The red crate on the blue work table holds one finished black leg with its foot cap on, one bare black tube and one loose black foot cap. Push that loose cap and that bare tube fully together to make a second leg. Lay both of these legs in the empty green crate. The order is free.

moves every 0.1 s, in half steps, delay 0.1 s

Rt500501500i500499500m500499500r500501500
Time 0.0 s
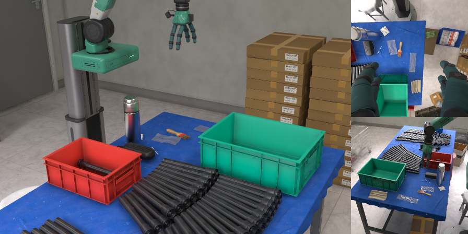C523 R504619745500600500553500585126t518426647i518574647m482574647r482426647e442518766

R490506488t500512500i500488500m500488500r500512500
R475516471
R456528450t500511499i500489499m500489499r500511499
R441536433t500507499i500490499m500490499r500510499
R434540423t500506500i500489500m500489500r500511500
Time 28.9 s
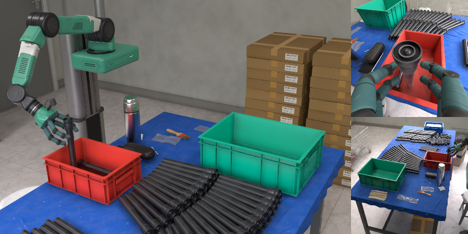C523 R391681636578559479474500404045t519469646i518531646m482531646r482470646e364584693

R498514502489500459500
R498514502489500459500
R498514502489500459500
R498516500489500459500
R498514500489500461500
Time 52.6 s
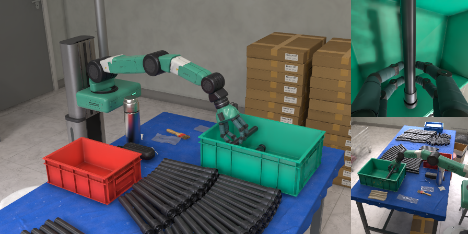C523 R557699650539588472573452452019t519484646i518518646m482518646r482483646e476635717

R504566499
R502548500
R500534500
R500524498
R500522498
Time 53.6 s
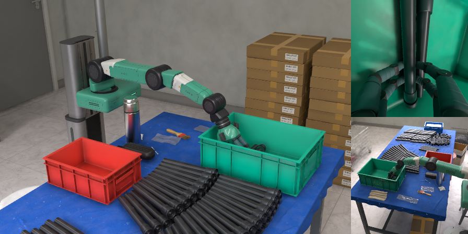C523 R558718649539588472573452452018t519483646i518518646m482518646r482483646e477649715

Rt500511495i500483493m500483493r500516494
Rt500499500i500499500m500499500r500501500
Rt500498500i500502500m500502500r500498500
Rt500496500i500504500m500504500r500496500
Rt500494500i500506500m500506500r500494500
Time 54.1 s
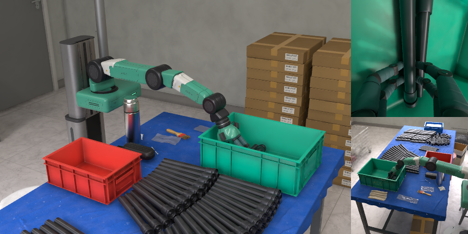C523 R558717649539587471573452452022t519481646i518520646m482520647r482481647e477649715

Rt500493500i500507500m500506500r500494500
Rt500493500i500503500m500503500r500496500
Rt499493501
R500492502
R497470504
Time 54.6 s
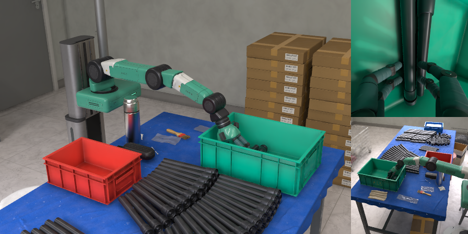C523 R558717649539587472573452452033t519477645i518526646m482525647r482475646e477649715

R495444503t500495501
R493420503t500501500
R491406505t500503500
R491396506
R486392508
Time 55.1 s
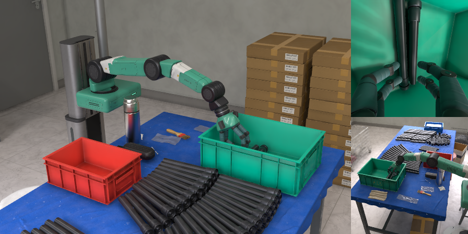C523 R557702650539587471573451452037t518473647i518525646m482525647r482475646e476636717

R484392511
R479396513
R479406513
R482424511
R486446508
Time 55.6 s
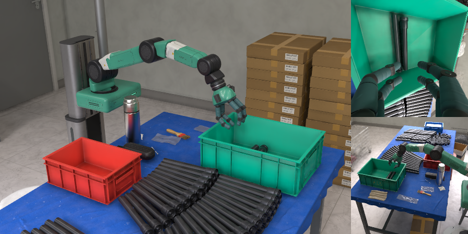C523 R553675653539587471573451452035t518474647i518525646m482525647r482475646e471618720

R491466505
hold
R500496500
hold
hold
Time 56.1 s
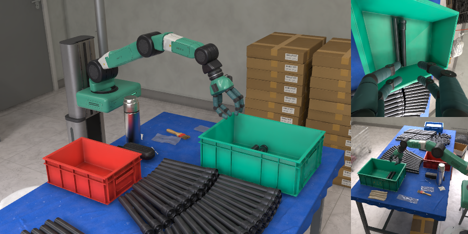C523 R551667654539588472573452452035t518474647i518525646m482525647r482475646e469614721

hold
hold
hold
hold
hold
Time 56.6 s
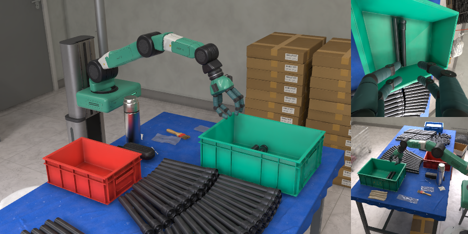C523 R551667654539588472573452452035t518474647i518525646m482525647r482475646e469614721

hold
hold
hold
hold
hold
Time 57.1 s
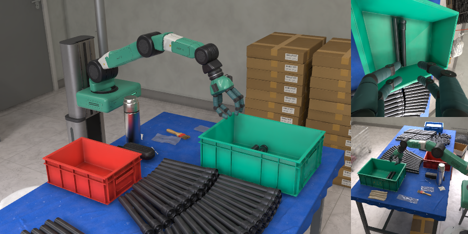C523 R551667654539588472573452452035t518474647i518525646m482525647r482475646e469614721

done
